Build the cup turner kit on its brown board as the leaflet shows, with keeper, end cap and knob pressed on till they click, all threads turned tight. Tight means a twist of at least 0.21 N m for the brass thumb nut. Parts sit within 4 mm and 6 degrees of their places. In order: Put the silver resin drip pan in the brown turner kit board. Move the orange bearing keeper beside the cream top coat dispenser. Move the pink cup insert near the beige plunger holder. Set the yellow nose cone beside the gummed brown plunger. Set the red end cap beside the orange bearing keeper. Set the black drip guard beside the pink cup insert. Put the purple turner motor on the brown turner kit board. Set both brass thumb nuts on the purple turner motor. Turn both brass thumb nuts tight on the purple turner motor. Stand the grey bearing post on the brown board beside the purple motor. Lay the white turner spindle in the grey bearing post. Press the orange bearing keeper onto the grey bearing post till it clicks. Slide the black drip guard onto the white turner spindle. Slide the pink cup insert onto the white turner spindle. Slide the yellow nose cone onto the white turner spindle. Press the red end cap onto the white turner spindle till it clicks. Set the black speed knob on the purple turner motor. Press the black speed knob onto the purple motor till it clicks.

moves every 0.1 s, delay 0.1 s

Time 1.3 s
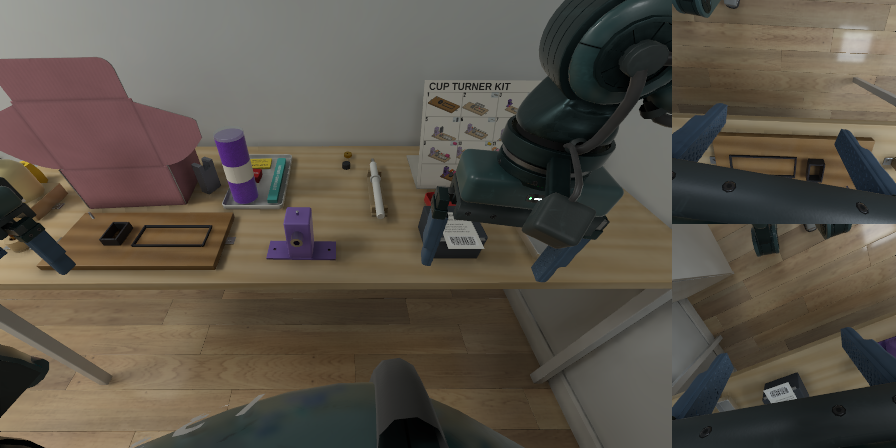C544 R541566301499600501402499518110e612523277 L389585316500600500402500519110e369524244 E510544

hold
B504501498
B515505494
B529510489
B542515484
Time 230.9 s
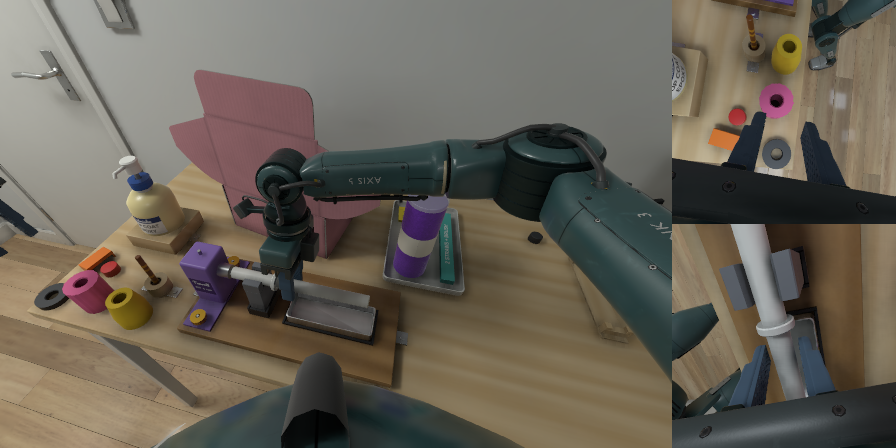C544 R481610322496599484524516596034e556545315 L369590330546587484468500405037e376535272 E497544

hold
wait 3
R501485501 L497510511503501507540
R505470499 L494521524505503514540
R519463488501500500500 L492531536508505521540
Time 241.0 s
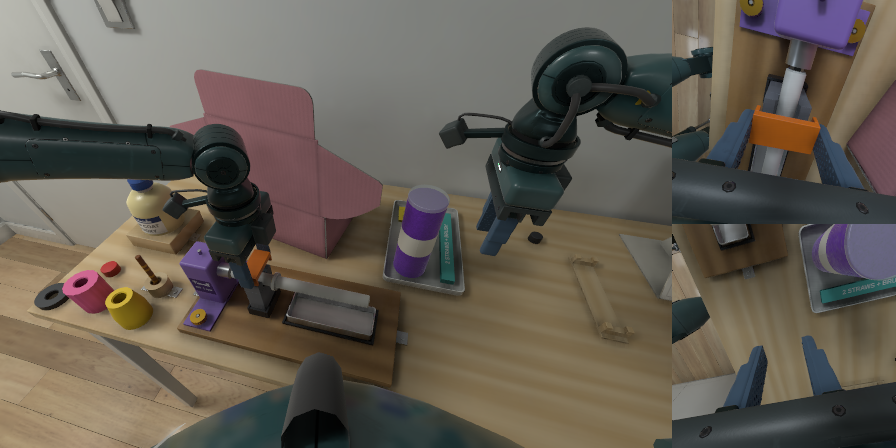C544 R553576320500600500525500597036e619532284 L465602326501600499524501597058e399528296 E497544

L500508500
L500509500
L500510500
L500510500
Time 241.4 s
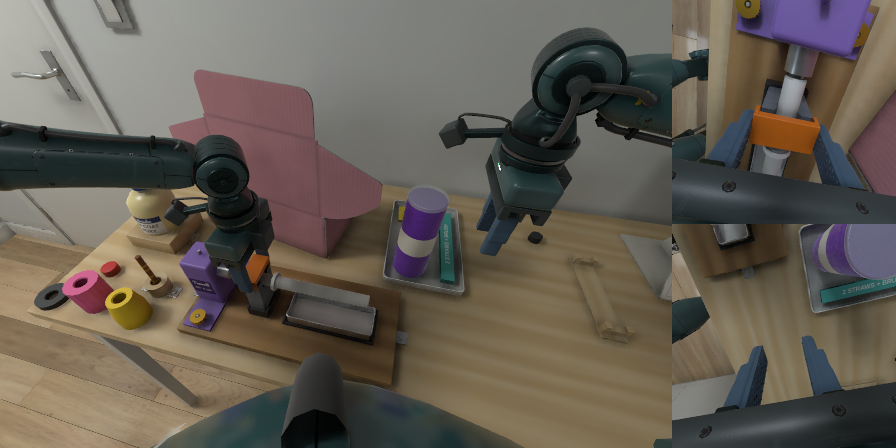C544 R553576320500600500525500597036e619532284 L465605326501600499524501597058e399529296 E497544

L500510500
L500514500
L500518499
L499520500
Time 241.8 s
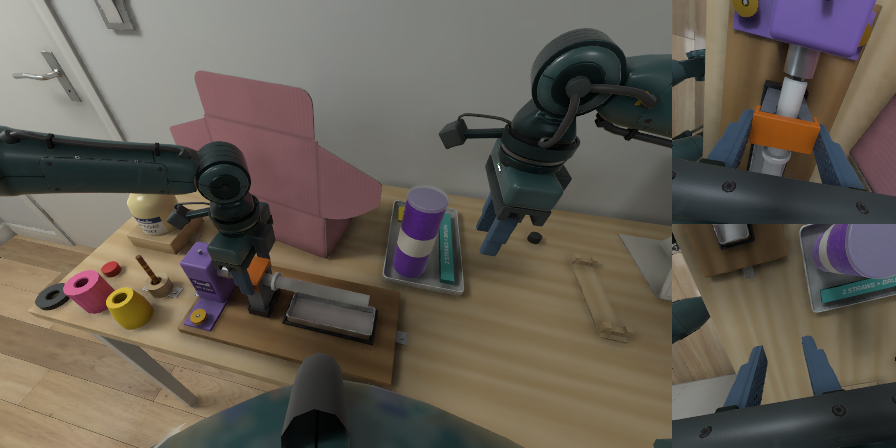C544 R553576321500600500525500597036e619532285 L465607327501600500524500597058e400531297 E497544

L499521500
hold
hold
L499515500
L499510500
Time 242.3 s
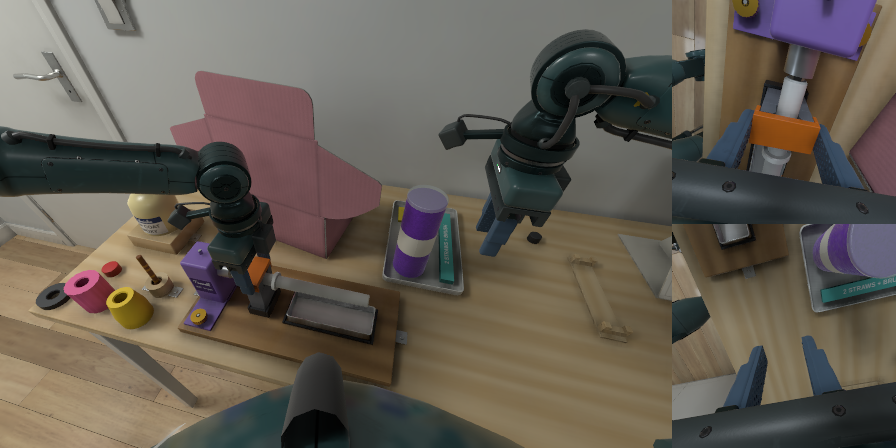C544 R553576321500600500525500597036e619532285 L465607327501600500524500597058e400531297 E497544

L500504500e500498500
L500499500
L500498500
hold
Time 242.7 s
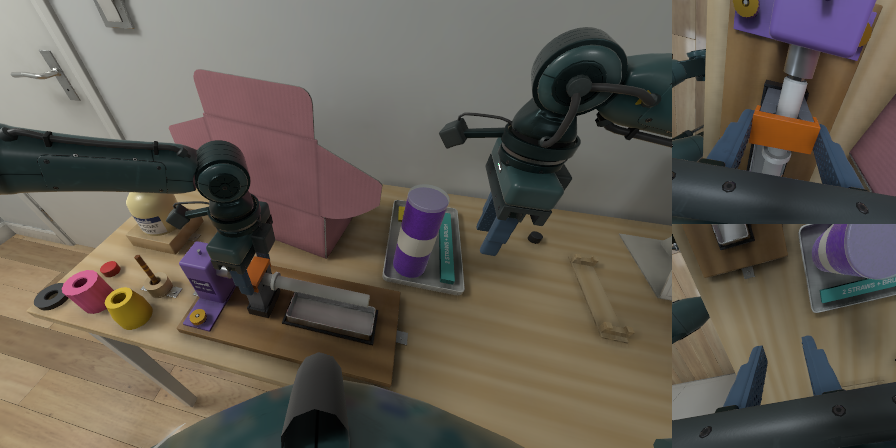C544 R553576320500600500525500597036e619532284 L465606326501600499524500597058e400530296 E497544

hold
hold
L500500500
L500502500500500500516
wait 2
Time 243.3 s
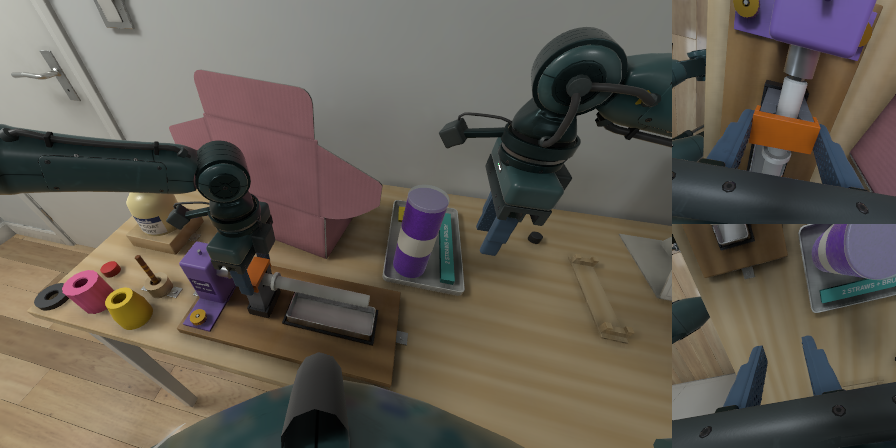C544 R553576320500600500525500597036e619532284 L465607326501600499524500597061e400530296 E497544

hold
hold
hold
R489504494500500500540 L500486500
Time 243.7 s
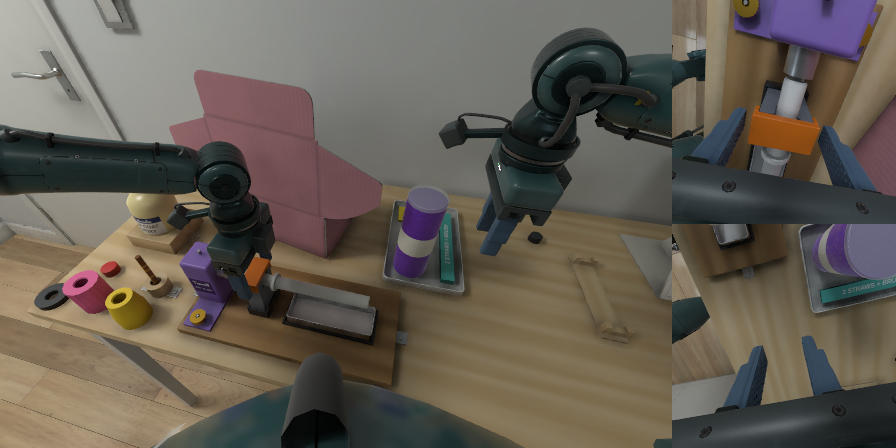C544 R553576320500600500525500597036e619532284 L465607326501600499524501597074e400530296 E497544

R477507488500500500540e490497512 L497472501
R467509483500500500540e484495518 L482465503
R464510482500500500537 L464468505
R469509485 L450478508
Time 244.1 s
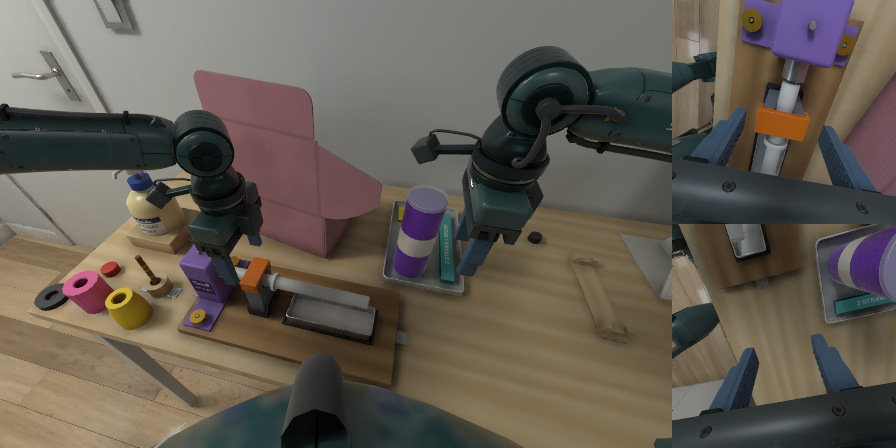C544 R541580314500600500525500597063e613530292 L457594327501600500524500597074e393525290 E497544

R479506490 L442490509e469500469
R489503495 L438497509500500501500e471502468
L438500509e475505470
L442501509
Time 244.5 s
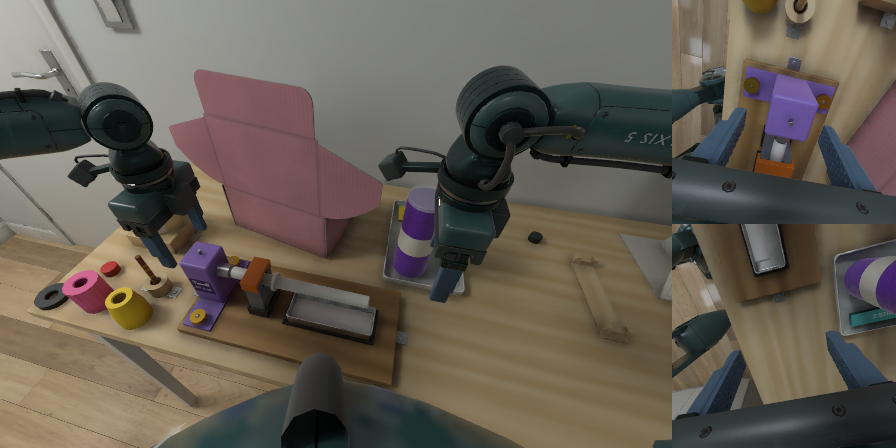C544 R535581311500600500525500597082e609530295 L435591331501600500524500597074e383525280 E497544

L448500508
L461500506
L473500504
L486500502
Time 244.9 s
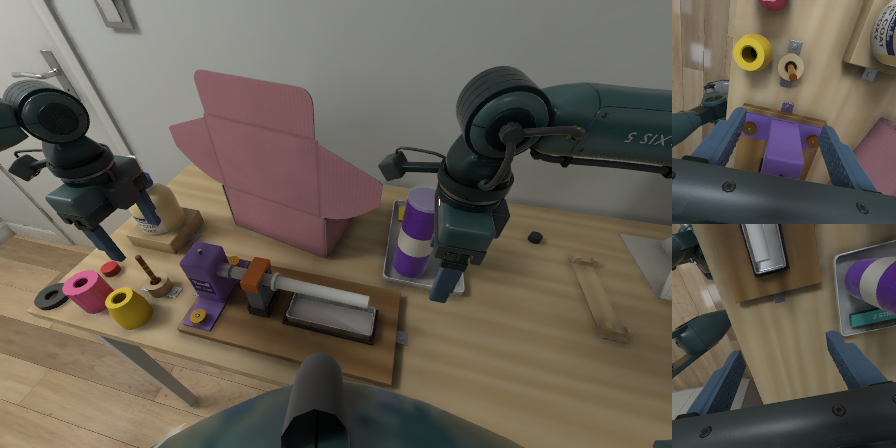C544 R535581311500600500525500597082e609530295 L415591334501600499524500597074e376528271 E497544

hold
hold
hold
hold
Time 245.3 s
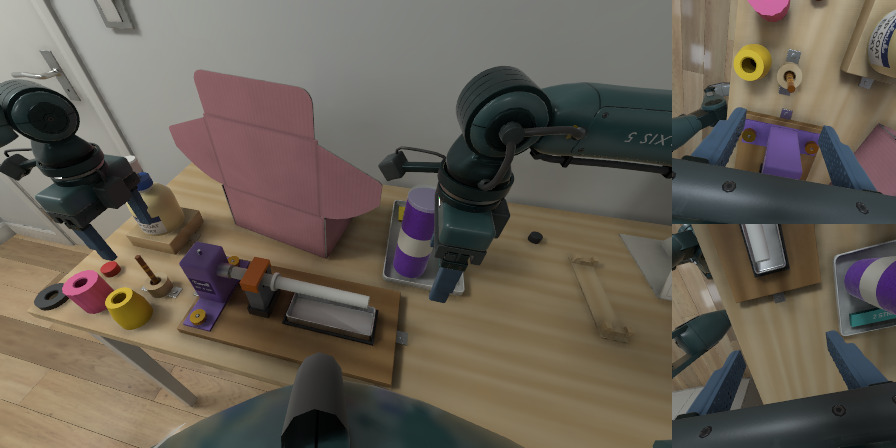C544 R535581311500600500525500597082e609530295 L413591334500600500524500597074e375529269 E497544

hold
L501501500
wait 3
B500501500
B500503501
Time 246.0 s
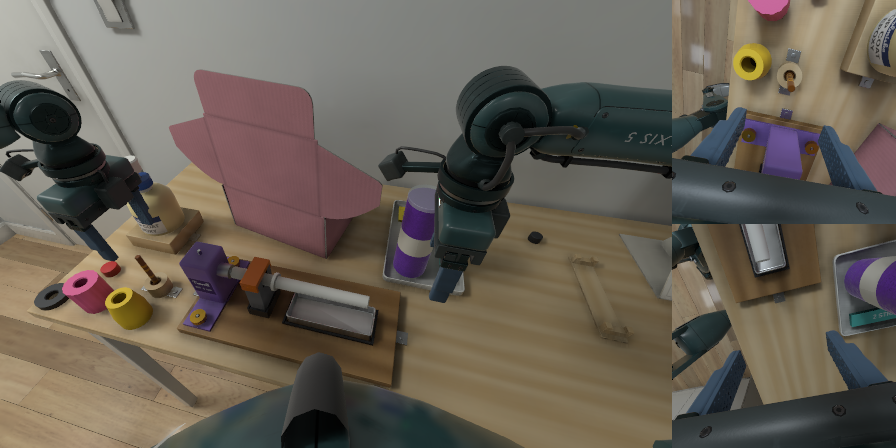C544 R535581311500600500525500597082e609530295 L413591334500600500524500597074e375529270 E497544

L500500500 B500506503
B499509504
B499512505
B499515506
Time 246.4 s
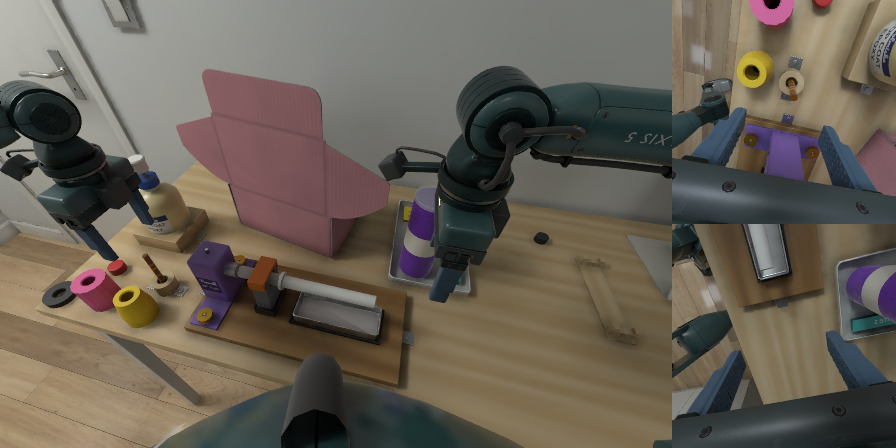C544 R535581311500600500524500597082e609530295 L413591334500600500524500597074e376529270 E497544

B499518507
B499520508
B499523509
B499525511
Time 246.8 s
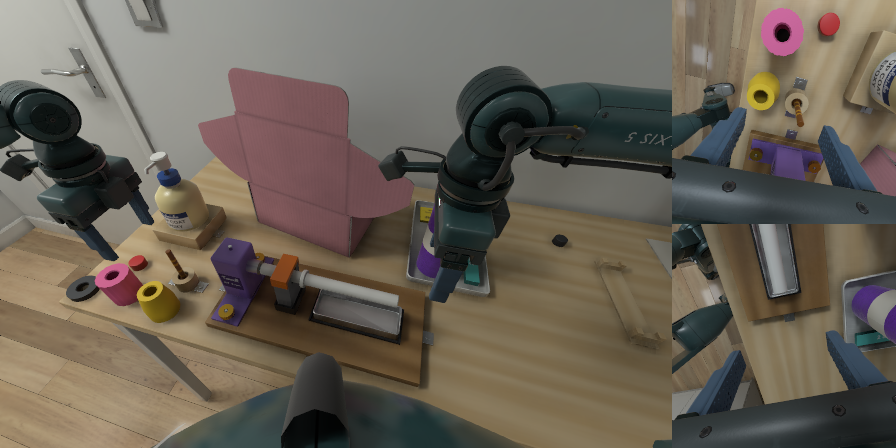C544 R535581311500600500525500597082e610530295 L413591334500600500524500597074e377529270 E497544

B499528512
B499530512
B498532513
B498533514
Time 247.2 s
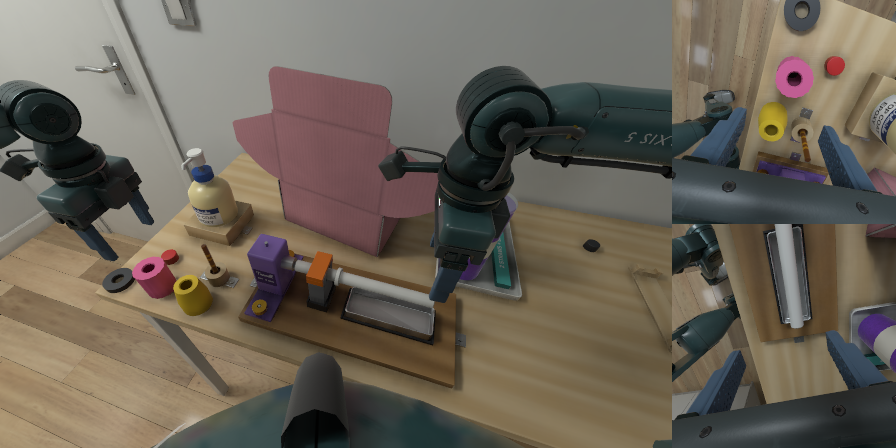C544 R535581311500600500525500597082e611530295 L413591334500600500524500597074e377529270 E497544

B498534514
B498537515
B498538515
B498538516
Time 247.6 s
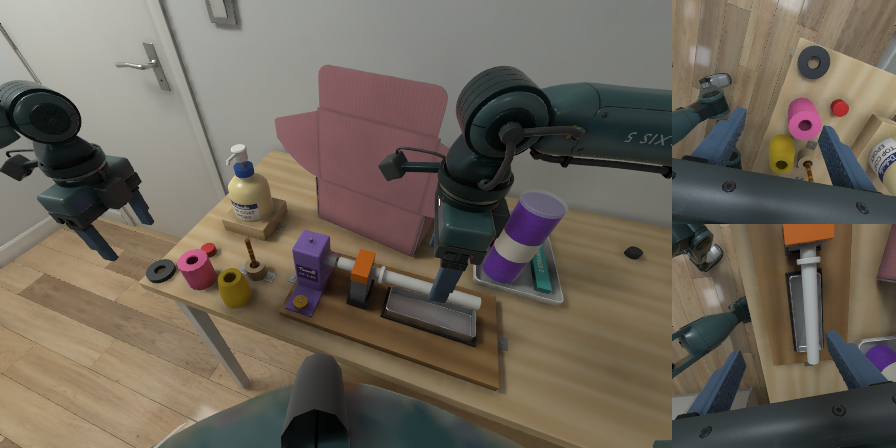C544 R535581311500600500524500597082e609530295 L413591334500600500524500597074e375529270 E497544

B498538516
B498539516
B497540516
B497540516
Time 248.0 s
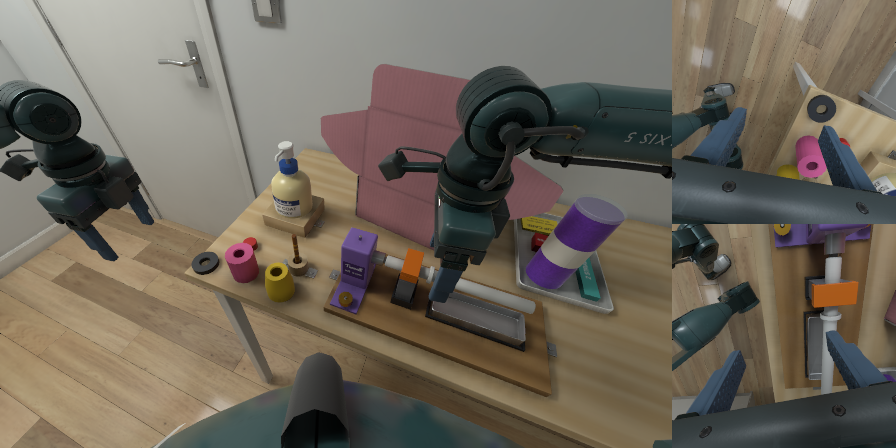C544 R535581311500600500524500597082e611530295 L413591334500600500524500597074e378529270 E497544

B498540516
B498539516
B498537516
B498536515
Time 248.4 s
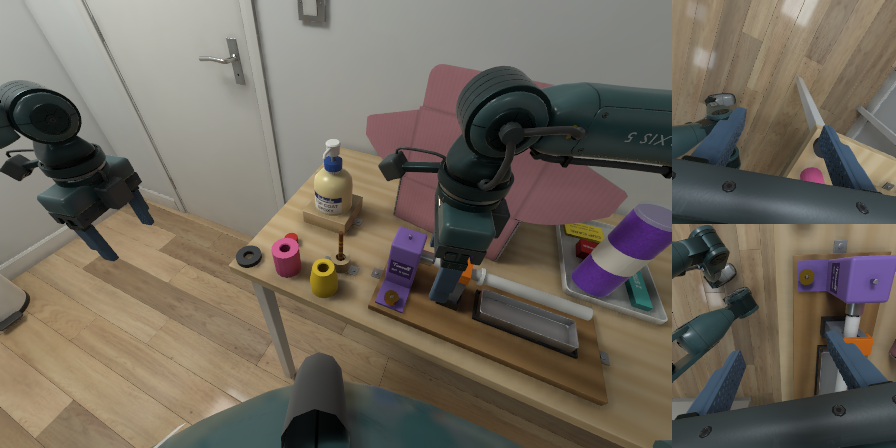C544 R535581311500600500525500597082e611530295 L413591334500600500524500597074e378529270 E497544

B498536514
B498534514
B498532514
B498531513
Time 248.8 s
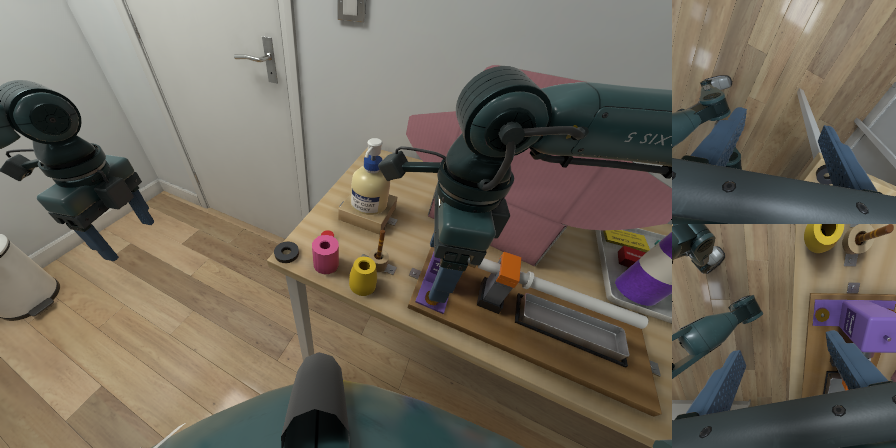C544 R535581311500600500525500597082e611530295 L413591334500600500524500597074e378529270 E497544

B499529511
B499527510
B499524510
B499521509
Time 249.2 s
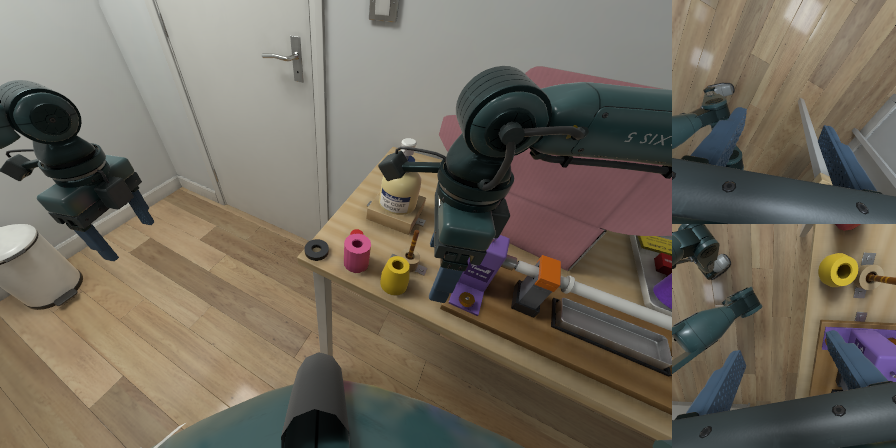C544 R535581311500600500525500597082e610530295 L413591334500600500524500597074e377529270 E497544

B499518508
B499516507
B499514506
B500511504
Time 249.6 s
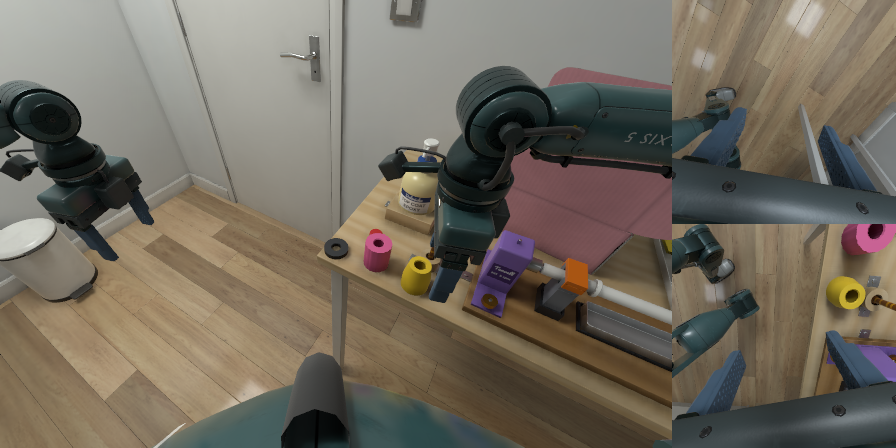C544 R535581311500600500525500597082e610530295 L413591334500600500524500597074e376529270 E497544

B500507503
B500504502
hold
hold
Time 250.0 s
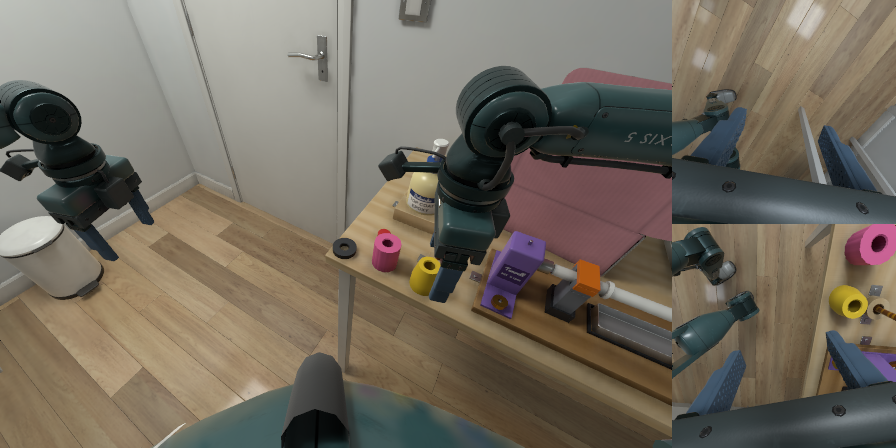C544 R535581311500600500525500597082e609530295 L413591334500600500524500597074e376529270 E497544

hold
R494505506500493500500
R486512513501486500500
R479519520502479499500
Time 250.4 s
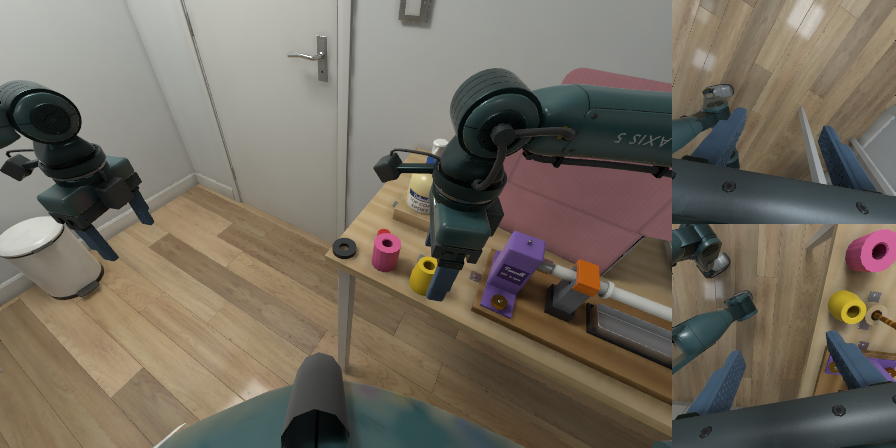C544 R533583313500600500518500598082e608531296 L413591334500600500524500597074e375529270 E497544

R474523525504474498500
R470525530506471495500
R470526532508472491500
R469527534510475488500
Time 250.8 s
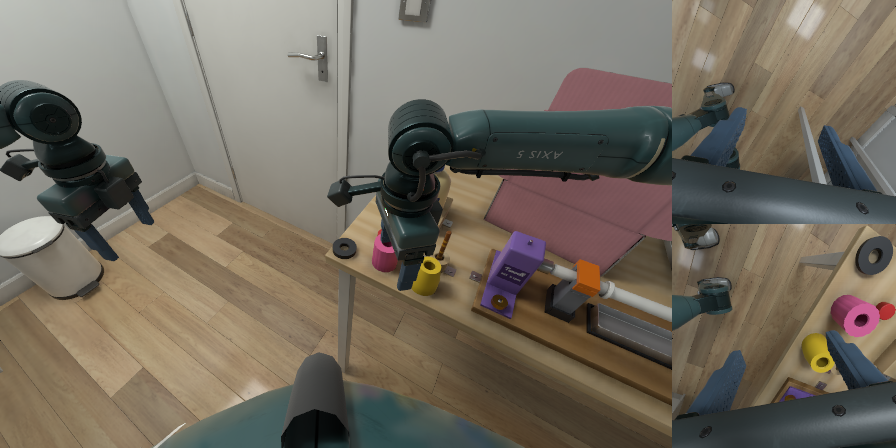C544 R522593324505600507479494598082e596535305 L413591334500600500524500597074e375529270 E497544

R470527534512477485500
R470527535513479482500e442500516
R471525535514482480500
R472523534513484478500
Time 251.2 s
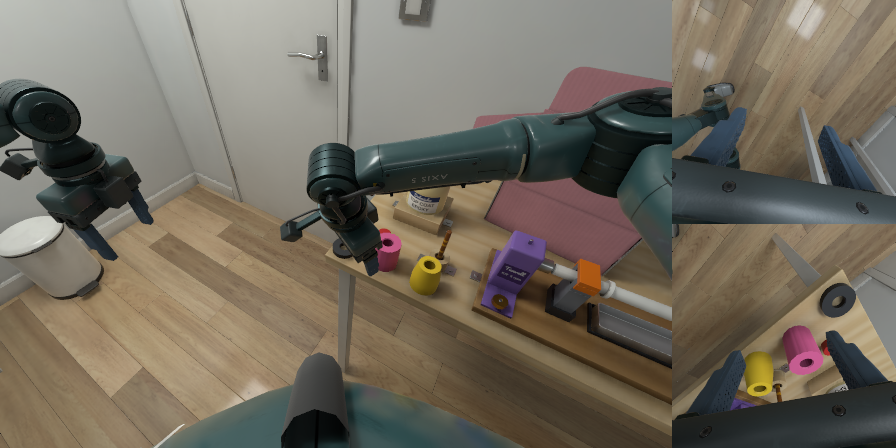C544 R509604339523593528446488583082e572536314 L413590334500600500524500597074e375528270 E497544

R475522532512486476500
R480522529511489478500
R486522526508492482500
R496520519505495489500
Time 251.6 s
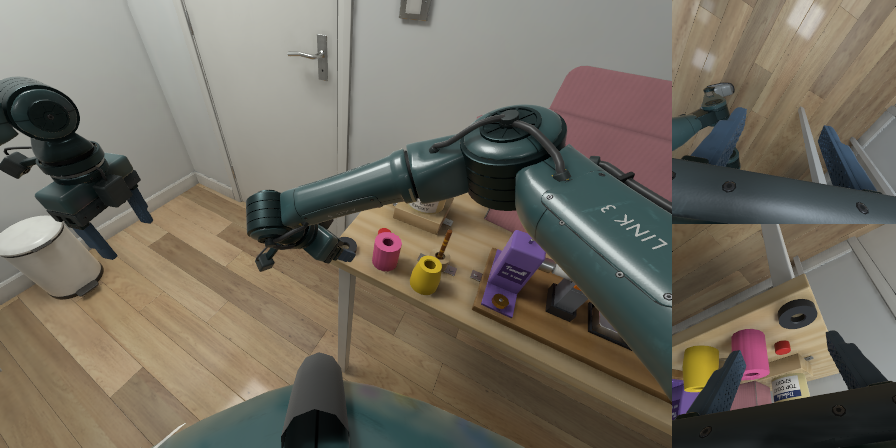C544 R499614352544576548429497570082e545540315 L413590334500600500524500597074e376529270 E497544

R503517512
R504510506
hold
hold
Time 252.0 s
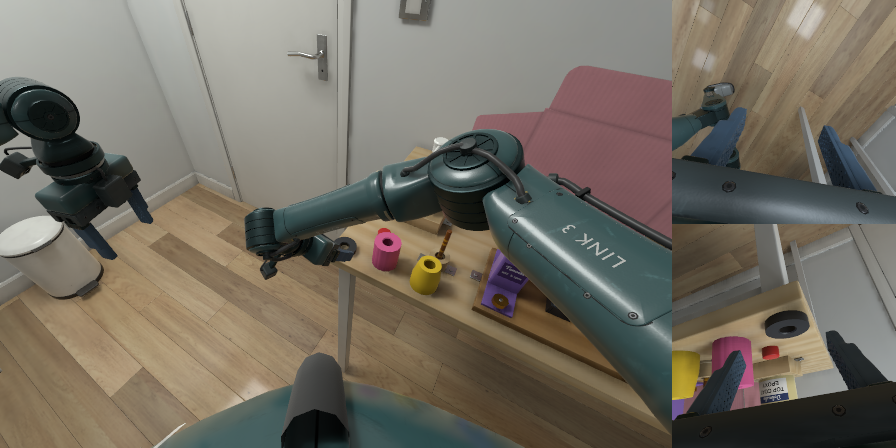C544 R499620357548571551427500568082e538546313 L413590334500600500524500597074e375529269 E497544

R506506508
R512514517
R516519519
R515520517
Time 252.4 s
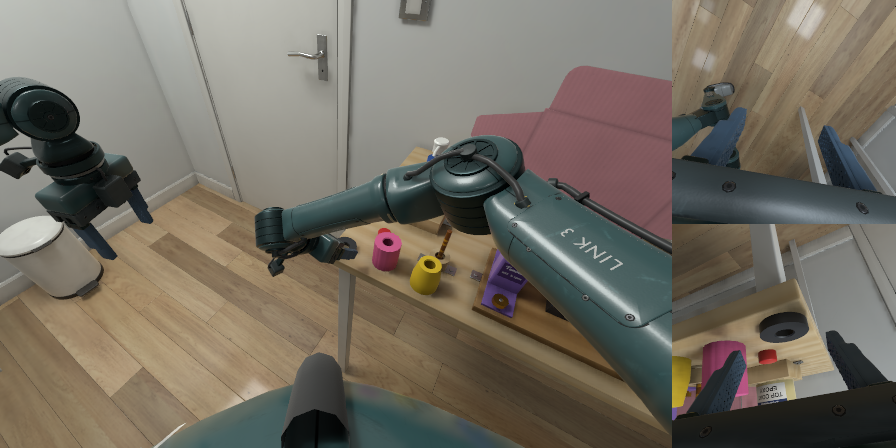C544 R502624361548571551427500568082e539548313 L413590334500600500524500597074e375529269 E497544

R511516512
R507511507
R504505504
hold
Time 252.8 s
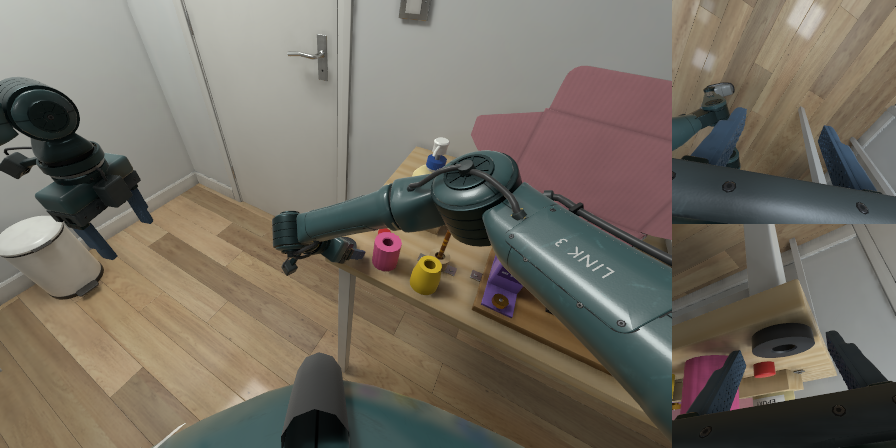C544 R507630366548571551427500568082e540552313 L413590334500600500524500597074e376529270 E497544

hold
hold
R500500500500500499460
R500500500500500499460
R499500500500500500460
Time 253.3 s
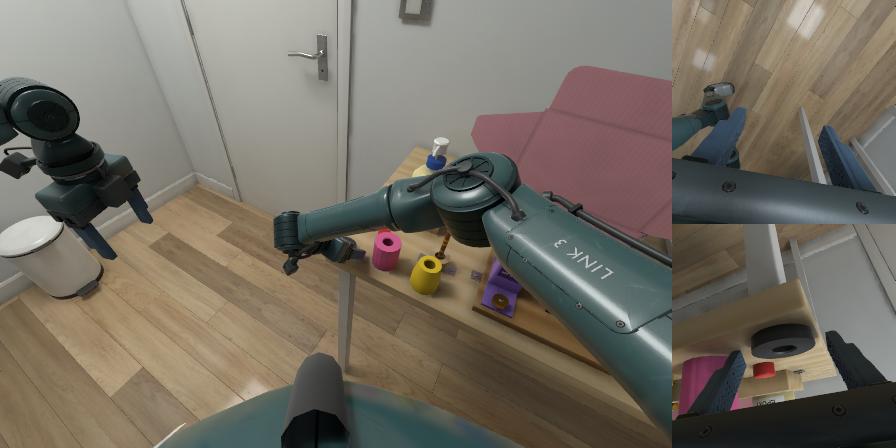C544 R507630366548571551427500568077e540552313 L413590334500600500524500597074e375529270 E497544

R499500500500500500460
R500500500500500500460
R500500499500500500490
R500500500500500500490
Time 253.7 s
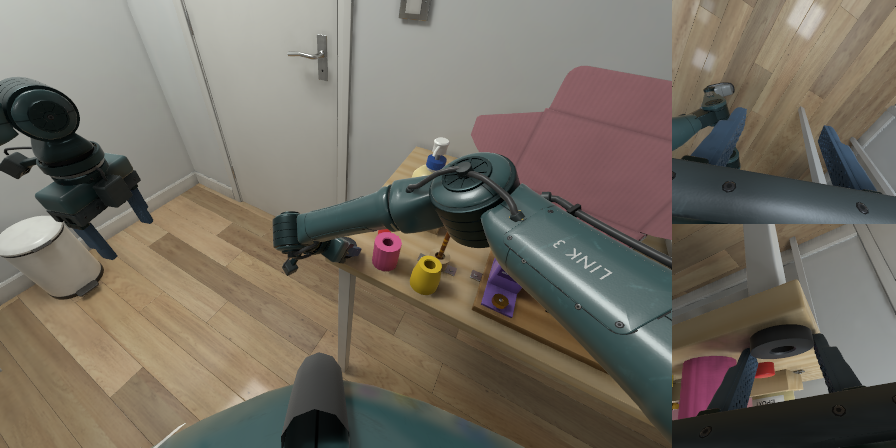C544 R507630366548571551427500568056e540552313 L413590334500600500524500597074e376529270 E497544

R500500500500500500490
hold
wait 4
R500485500
R500468500
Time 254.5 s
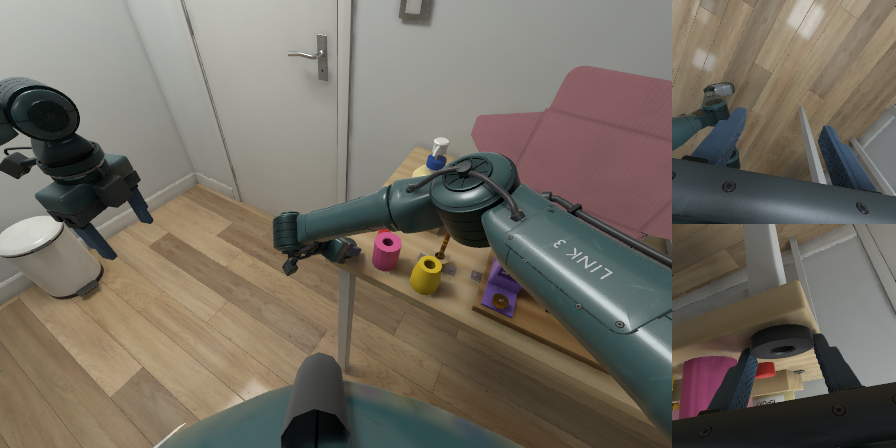C544 R507629366548571551427500568056e540552313 L413590334500600500524500597074e376529269 E497544

R502451500
R505442498
R509438495
R516441491
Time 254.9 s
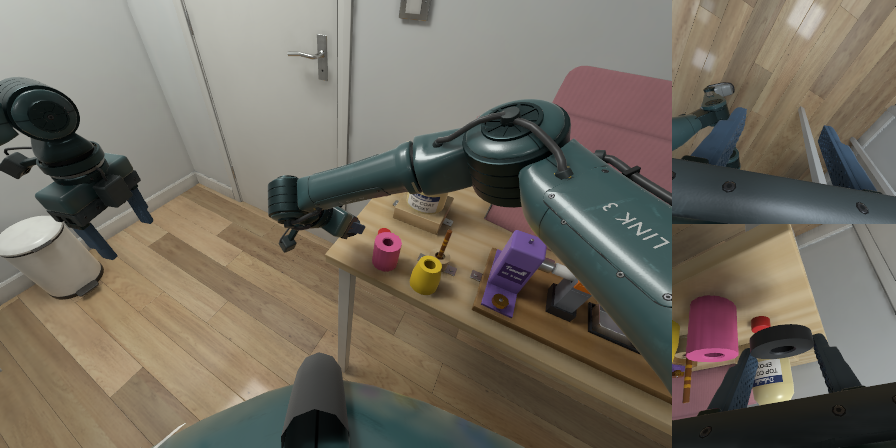C544 R508607365548571552427500568056e546539315 L413590334500600500524500597074e376529269 E497544

R530452483
R543466475
R548482471
R546493472
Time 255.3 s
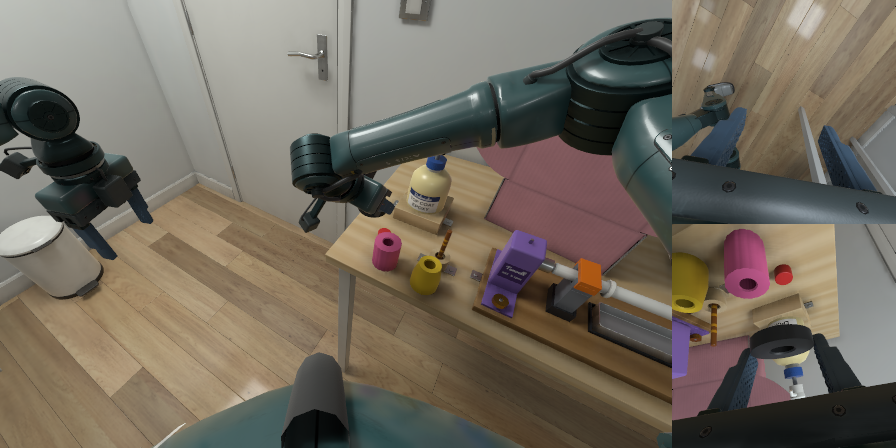C544 R522589357547571552426500568056e561523314 L413590334500600500524500597074e375529270 E497544

R536499478
R525500485
R513501492
hold
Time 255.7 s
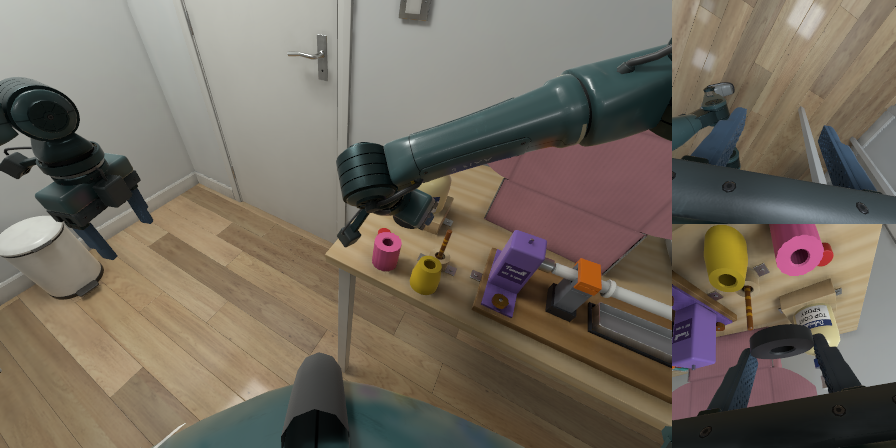C544 R536588349548571552427500568056e577519310 L413590334500600500524500597074e375529270 E497544

hold
hold
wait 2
R501500500
hold
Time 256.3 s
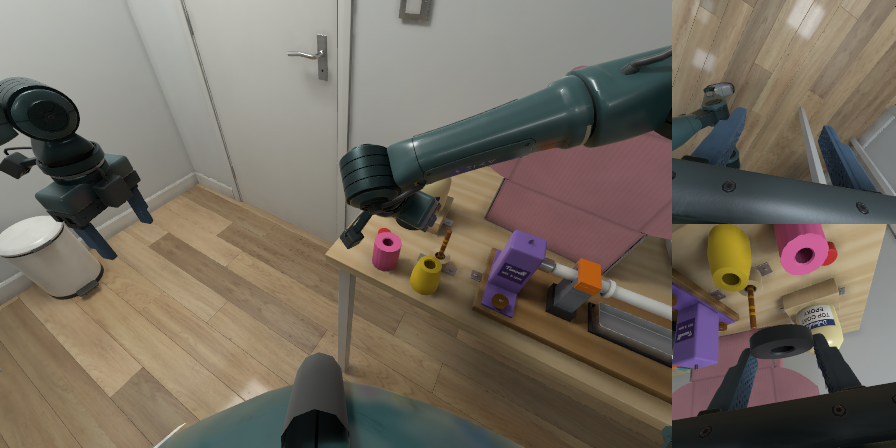C544 R536588348548571552427500568056e578519310 L413590334500600500524500597074e376529270 E497544

hold
hold
B499499496
B495496483
B489493466
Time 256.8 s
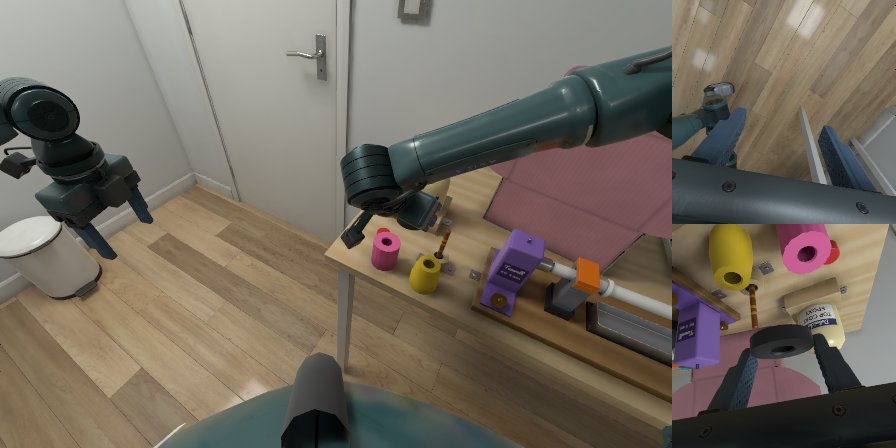C544 R537588348548571551427500568056e579519310 L413591334500600499524500597074e376529269 E497544

B483490450
B479488440
B478487436
B480488438
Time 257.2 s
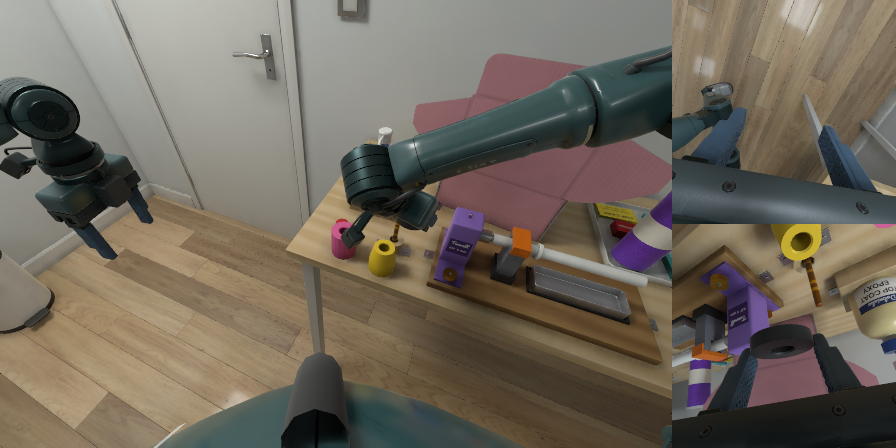C544 R536588348548571552427500568056e578519310 L413590334500600499524500597074e375529270 E497544

B483489447
B488492461
B493496479
R499500501
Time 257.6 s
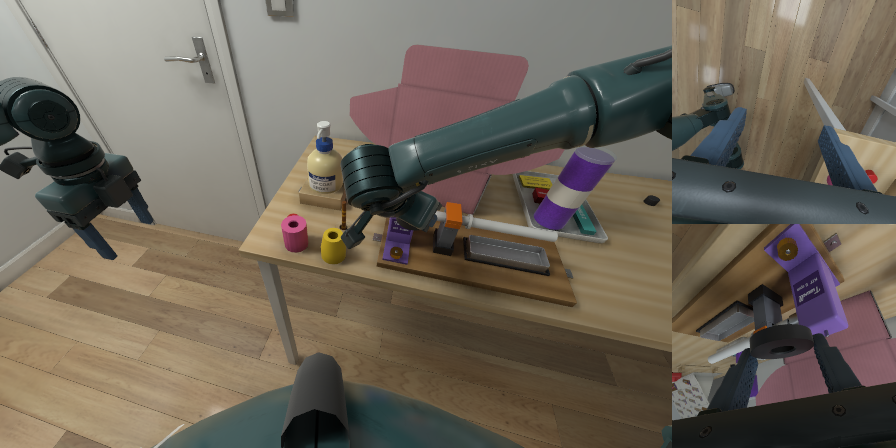C544 R536588348548571552427500568056e577519311 L413590334500600500524501597074e374529269 E497544

hold
hold
hold
hold
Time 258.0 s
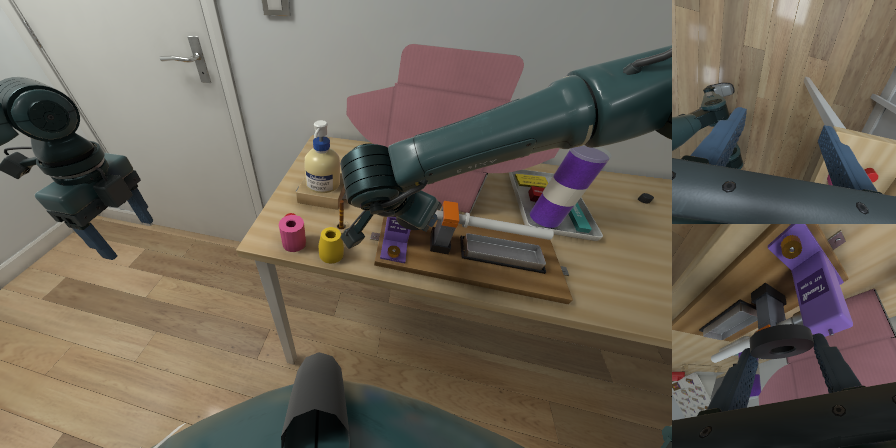C544 R536588348548571551427500568056e578519310 L413590334500600500524500597074e375529269 E497544

hold
R515501499496504505500
R532502498492509512500
R549503498488514518500
